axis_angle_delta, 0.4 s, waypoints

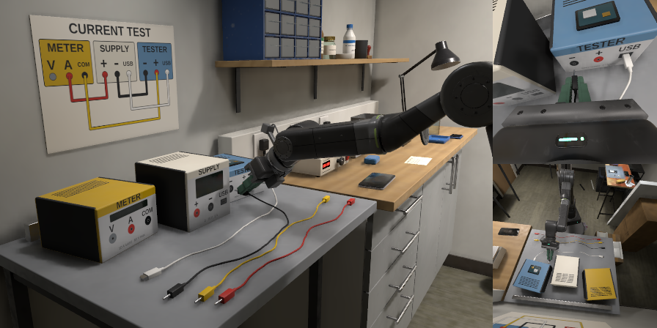R 709 -343 50, 69 -30 -65, -50 -85 -14, 11. Camera 477 668 369, 21 -95 -24, -98 -22 -2

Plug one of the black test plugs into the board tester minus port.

position: 1.2 -0.8 0.0; rotation: -0.02 0.85 -0.53 0.1; gripper: 0.0
